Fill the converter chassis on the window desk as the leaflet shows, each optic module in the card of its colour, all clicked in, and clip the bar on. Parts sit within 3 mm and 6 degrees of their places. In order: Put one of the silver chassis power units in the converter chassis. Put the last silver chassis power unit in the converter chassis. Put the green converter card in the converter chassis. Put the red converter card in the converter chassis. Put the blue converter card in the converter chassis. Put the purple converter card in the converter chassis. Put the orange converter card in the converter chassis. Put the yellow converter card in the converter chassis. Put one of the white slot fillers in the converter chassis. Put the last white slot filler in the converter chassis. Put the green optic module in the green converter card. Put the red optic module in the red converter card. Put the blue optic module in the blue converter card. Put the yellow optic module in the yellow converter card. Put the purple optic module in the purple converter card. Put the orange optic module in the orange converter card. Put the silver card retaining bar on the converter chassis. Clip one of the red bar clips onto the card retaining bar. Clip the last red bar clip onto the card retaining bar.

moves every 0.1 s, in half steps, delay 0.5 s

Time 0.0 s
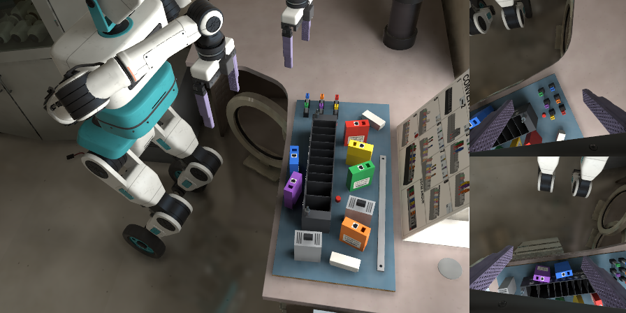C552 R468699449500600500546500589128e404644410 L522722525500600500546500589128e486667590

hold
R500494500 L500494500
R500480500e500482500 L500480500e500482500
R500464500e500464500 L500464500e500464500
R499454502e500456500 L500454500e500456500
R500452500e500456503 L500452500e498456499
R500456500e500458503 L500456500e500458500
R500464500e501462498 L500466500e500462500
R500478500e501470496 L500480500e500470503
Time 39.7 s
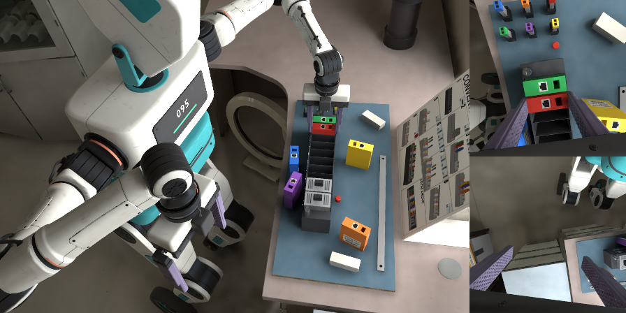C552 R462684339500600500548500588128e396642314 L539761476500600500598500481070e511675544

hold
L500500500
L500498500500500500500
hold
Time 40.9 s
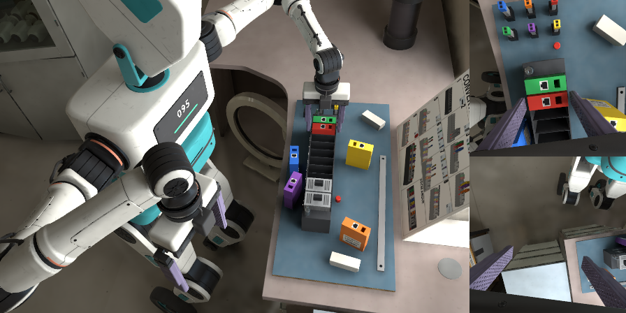C552 R463684339500600500548500588128e396642314 L538758476500600499599500485081e511675544

L461494462499424502500e523486470
L461498462500424500500e524488468
L460502461499424502500e525492461
L461506459499424502500
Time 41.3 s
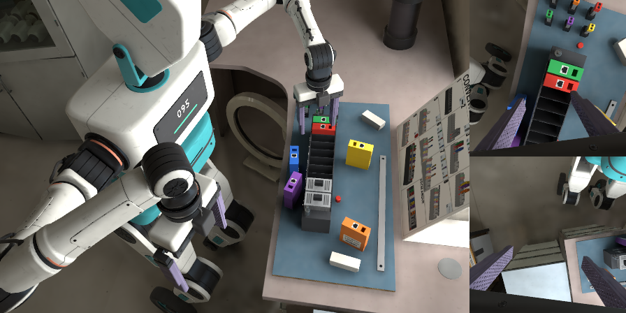C552 R463684339500600500548500588128e396642314 L531749469501600500595499531084e513673542

L462512461499426502500
L467520467499438502500
L475524477500454500500
L486516488500474500500
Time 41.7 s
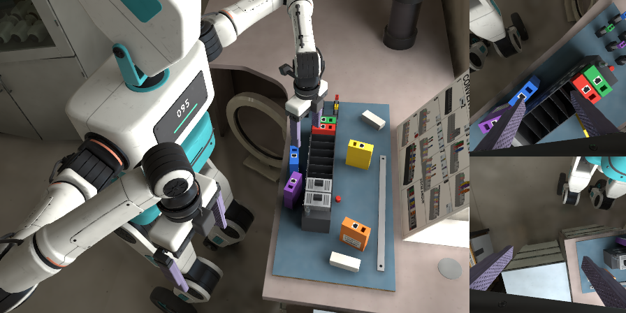C552 R463684339500600500548500588128e396642314 L521748459501600500556499583084e520670533

hold
hold
L500518500
L500536500
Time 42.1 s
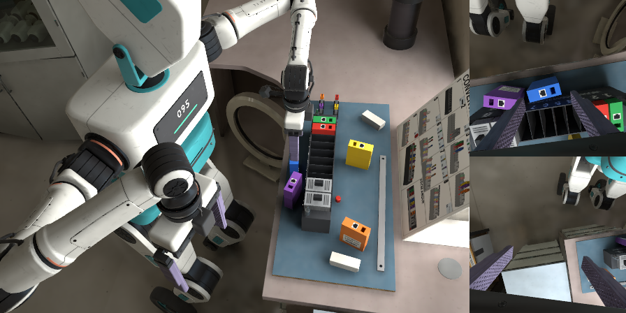C552 R463684339500600500548500588128e396642314 L514752452500600501513499599084e525671525

L502540501
L502532501e503506497
L500520500
hold
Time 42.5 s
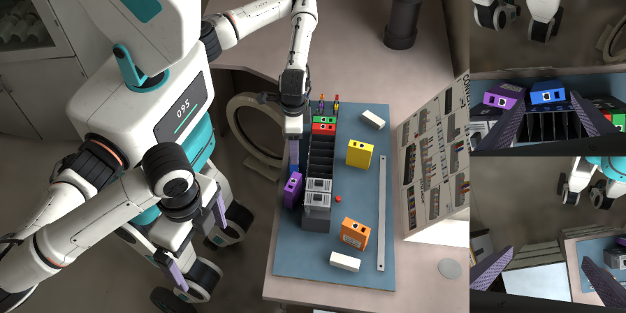C552 R463684339500600500548500588128e396642314 L514753451500600500509500600084e525671524

hold
L500498500500500500471
hold
L500500500
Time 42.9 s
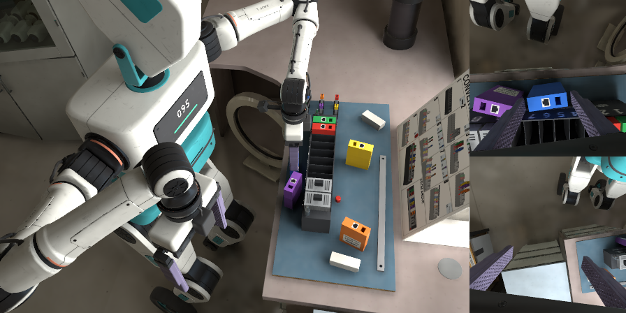C552 R463684339500600500548500588128e396642314 L514761452500600500510500600084e526674523

hold
hold
hold
hold
hold
